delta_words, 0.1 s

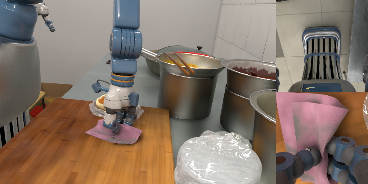R -29 312 597, -3 100 -5, 51 5 86, 3, tips 0 -12 113, 15 13 115, -15 13 115. L -487 149 1277, 0 100 0, 100 0 -8, 115, tips 0 72 116, 15 -71 117, -15 -71 117. Camera 360, 3 34 94, 100 -8 0

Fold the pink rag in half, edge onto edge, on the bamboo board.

R up 5 close 1t500500500i500499500m500499500 L right 0
